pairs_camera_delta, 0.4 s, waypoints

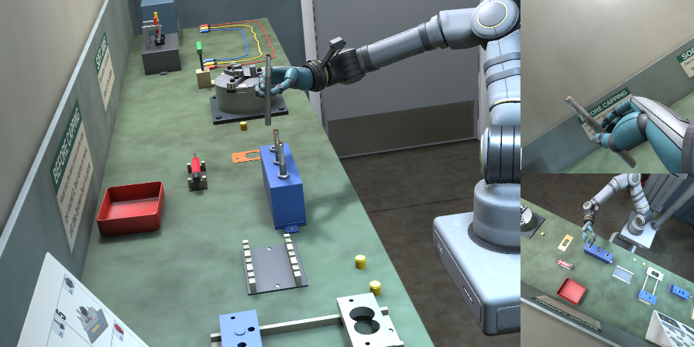R 17 -161 1409, -37 51 -77, -93 -21 31, 7, tips 13 30 104, 18 50 105, 3 50 105. Base. Camera 685, -11 -90 -42

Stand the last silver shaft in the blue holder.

position x=+6 y=+19 z=+41 rotation rx=-7.6 ry=+12.0 rz=-0.5 grip=-7 thumb thumb_x=+1 thumb_y=+11 thumb_z=-4 index index_x=-1 index_y=-6 index_z=-3 middle middle_x=+0 middle_y=-4 middle_z=-2 | base forward=+0 left=+0 turn_left=+0.0
